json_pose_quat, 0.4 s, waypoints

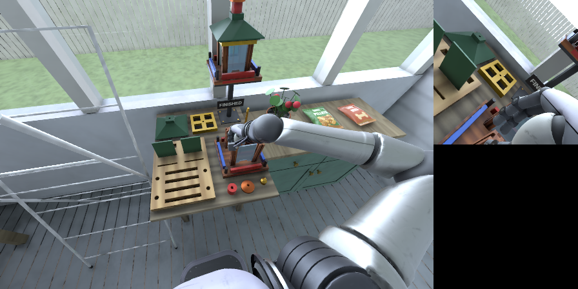R 454 -174 996, 3 14 -99, 100 3 3, 17, tips 13 25 105, 20 54 105, 5 54 105, -8 34 55. Base. Head -15 51. Camera 123 -23 1441, 61 -17 -78, -27 -96 0
{"arm": {"position": [0.454, -0.174, 0.996], "rotation": [0.038, -0.694, -0.717, -0.058], "gripper": 0.017, "thumb": [0.013, 0.025, 0.105], "index": [0.020, 0.054, 0.105], "middle": [0.005, 0.054, 0.105], "ring": [-0.008, 0.034, 0.055]}, "base": [0.000, 0.000, 0.000], "head": [-0.269, 0.890]}

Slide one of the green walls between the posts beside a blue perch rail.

{"arm": {"position": [0.521, -0.042, 0.985], "rotation": [0.007, -0.726, -0.688, -0.013]}}
